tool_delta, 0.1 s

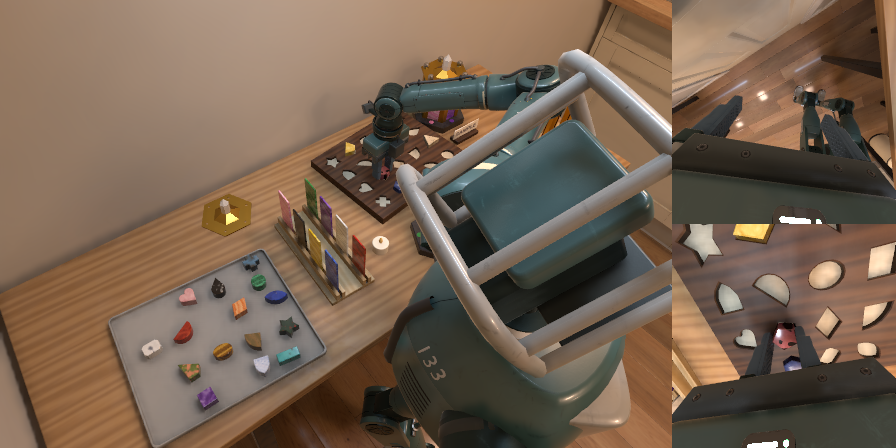R 117 881 868, -1 100 0, 74 0 67, 31. L -110 690 -55, 0 100 0, 10 0 99, 110. Base. Camera 922, 0 78 62, 100 0 0

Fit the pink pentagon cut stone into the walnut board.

R500500506500500501515 L500500500 B500500500
